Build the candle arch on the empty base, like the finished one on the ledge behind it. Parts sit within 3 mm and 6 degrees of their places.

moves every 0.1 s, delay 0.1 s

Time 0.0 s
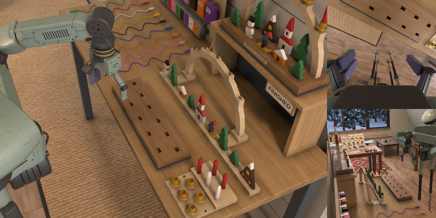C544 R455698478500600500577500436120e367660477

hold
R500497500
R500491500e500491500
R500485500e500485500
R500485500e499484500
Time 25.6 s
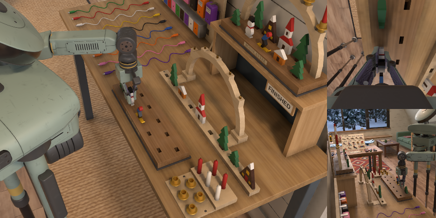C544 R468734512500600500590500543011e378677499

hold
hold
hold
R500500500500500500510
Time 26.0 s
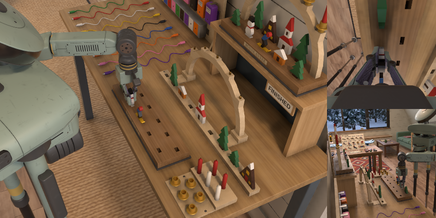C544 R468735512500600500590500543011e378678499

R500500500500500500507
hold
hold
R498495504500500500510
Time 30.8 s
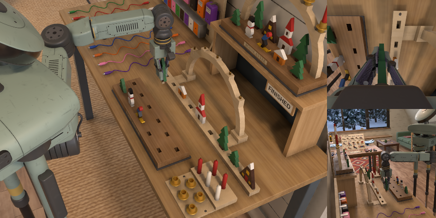C544 R495726537500600501590499543011e411674510

R461504475
R466507478
R473509483
R483508489
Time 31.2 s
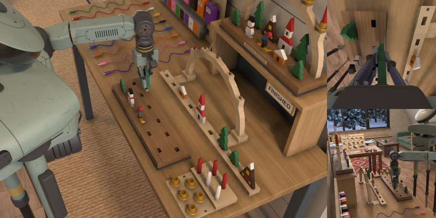C544 R480728527500600501590499543011e394674506

R492505494
hold
hold
hold
R500502500
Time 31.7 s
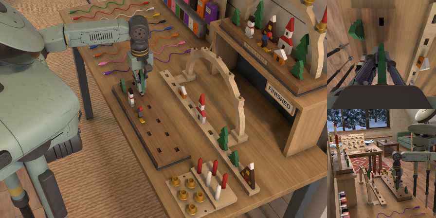C544 R477730525500600500590500543011e389675504

R500504500
R500506500
R500506501
R500506500
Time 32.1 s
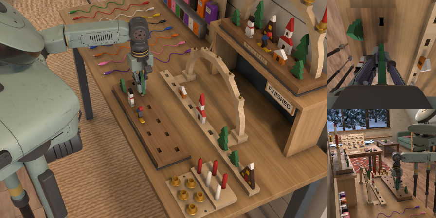C544 R477732525500600500590500543011e389676504

R500505500
R500506500
R500506500
R500505500
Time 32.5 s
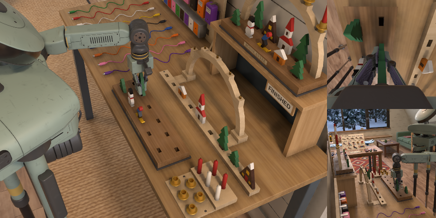C544 R477734525500600500590500543011e389677505

hold
hold
R500500500500500500510
R500500500500500500507
hold
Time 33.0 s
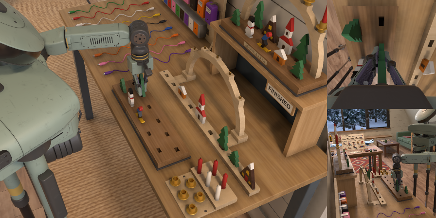C544 R477735525500600500590500543011e389677505

hold
R501499499500500500510
R504493491
R508486482
